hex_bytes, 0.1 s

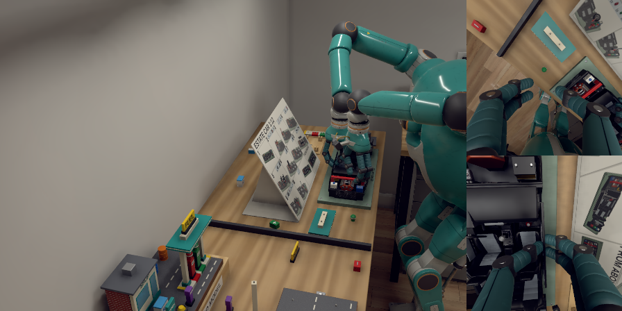R 326 822 1513, -7 100 2, -95 -7 31, 0, tips 0 -8 144, 12 7 146, -12 6 146. L 330 716 1234, 0 100 0, -36 0 93, 34, tips 0 26 145, 12 -25 146, -12 -25 147. Base. Camera 1688, -3 46 89, 100 6 0

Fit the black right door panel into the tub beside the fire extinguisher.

800800800800800800FF88007A582780084E81A80084E81A800800800800800800BA2800800800800800800800800800800800800
